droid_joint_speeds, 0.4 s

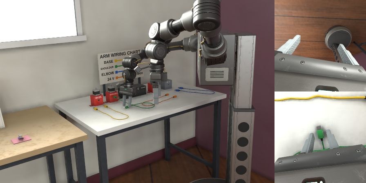R joints 84 20 -104 77 -61 -1 85, 604 -141 25, 10 18 -98, 88 -48 0, 36. L joints -8 121 9 133 -67 21 142, 331 467 260, 0 0 -100, 0 -100 0, 110. Torso joints 755. Base. Camera 205 1721 636, 16 -95 -26, -99 -16 -4

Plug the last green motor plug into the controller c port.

[-0.04, -0.01, -0.01, -0.03, 0.03, -0.02, -0.02, 0.67, 0.00, 0.00, 0.00, 0.00, 0.00, 0.00, 0.00, 0.00, 0.000, 0.000, 0.000, 0.000]
